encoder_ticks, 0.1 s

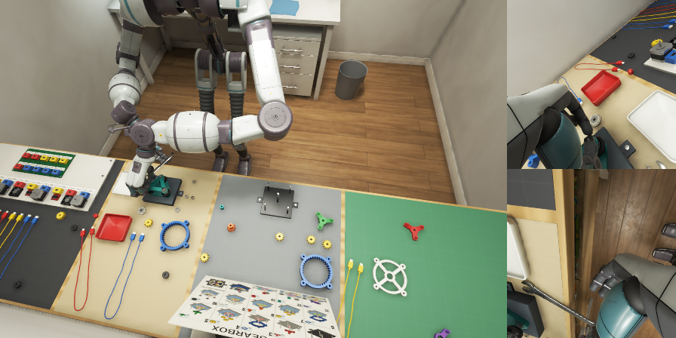R joints 1 36 -7 126 64 -58 134, 476 -137 2, 46 89 -6, -3 -5 -100, 84, tips 21 6 153, 30 110 154, 6 110 155. L joints 86 24 -85 106 31 -79 73, 676 -100 66, -1 0 -100, -98 19 1, 5, tips 24 -39 133, 27 -73 135, 9 -55 79. Torso joints 486. Base. Camera 1069 439 984, -51 -13 -85, -18 98 -4
2060,2456,1972,3482,2771,1390,3574,84,21,6,153,30,110,154,6,110,155,3025,2321,1085,3255,2396,1149,2877,5,24,-39,133,27,-73,135,9,-55,79,486,0,0,2048

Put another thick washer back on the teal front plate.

2060,2456,1972,3482,2771,1390,3574,84,21,6,153,30,111,154,6,110,155,3026,2321,1086,3256,2398,1148,2876,5,24,-38,133,27,-74,135,9,-54,79,486,0,0,2048
